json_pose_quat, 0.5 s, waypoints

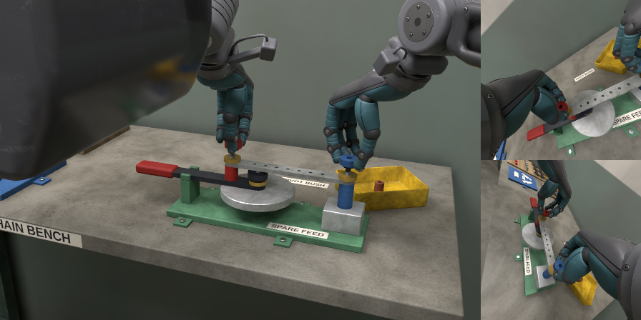R 456 -203 123, 0 0 -100, 61 79 0, 21, tips 15 29 124, 21 65 126, 4 64 125, -13 60 122. L 461 -28 123, -1 1 -100, -100 -10 1, 19, tips 15 -29 124, 21 -62 125, 4 -64 125, -13 -57 121. Base. Camera -218 -278 383, 87 31 -38, 34 -94 1
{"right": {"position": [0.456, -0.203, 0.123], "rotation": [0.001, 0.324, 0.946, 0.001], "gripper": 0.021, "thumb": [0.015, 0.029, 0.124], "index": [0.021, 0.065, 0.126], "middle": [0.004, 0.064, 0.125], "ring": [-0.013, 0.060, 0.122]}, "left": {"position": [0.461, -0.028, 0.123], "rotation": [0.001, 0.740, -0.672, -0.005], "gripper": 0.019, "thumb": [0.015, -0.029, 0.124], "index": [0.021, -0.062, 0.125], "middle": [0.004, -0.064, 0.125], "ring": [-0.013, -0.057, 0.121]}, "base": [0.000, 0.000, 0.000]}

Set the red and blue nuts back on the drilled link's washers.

{"right": {"position": [0.456, -0.203, 0.117], "rotation": [-0.003, 0.319, 0.948, 0.001], "gripper": 0.006, "thumb": [0.016, 0.039, 0.122], "index": [0.020, 0.056, 0.123], "middle": [0.005, 0.061, 0.123]}, "left": {"rotation": [-0.001, 0.738, -0.674, -0.006], "gripper": 0.005, "thumb": [0.015, -0.040, 0.121], "index": [0.021, -0.056, 0.123], "middle": [0.004, -0.059, 0.123]}}
